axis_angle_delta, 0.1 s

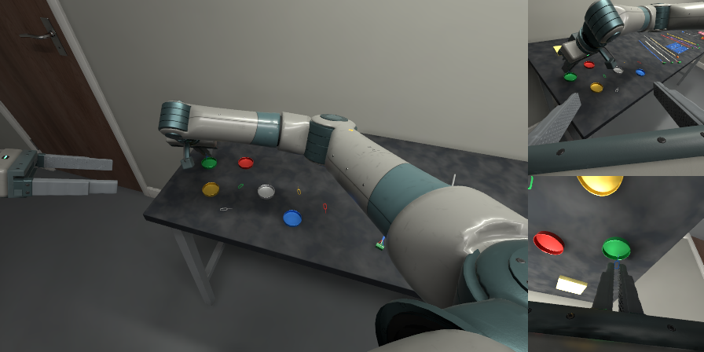R 777 -175 48, 48 -30 -82, 54 84 0, 8. L 610 71 206, -6 -90 -43, -94 -10 33, 128. Camera 128 -37 588, 62 -33 -72, -47 -88 0

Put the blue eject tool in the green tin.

right position: -0.4 0.4 -0.5; rotation: -0.65 -0.76 0.10 0.5; gripper: 0.5
left position: 0.0 0.0 0.0; rotation: 0.46 -0.87 0.20 0.1
